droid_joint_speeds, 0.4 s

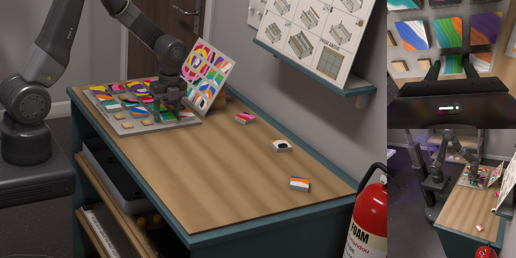R joints -7 34 98 1 48 -84, 501 -8 35, 0 1 -100, 100 1 0, 56. Torso joints 405. Base. Camera -299 -1622 905, 44 78 -45, 89 -45 7

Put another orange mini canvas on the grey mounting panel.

[0.06, -0.13, -0.10, -0.03, 0.23, 0.09, 0.49, 0.000, 0.000, 0.000, 0.000]
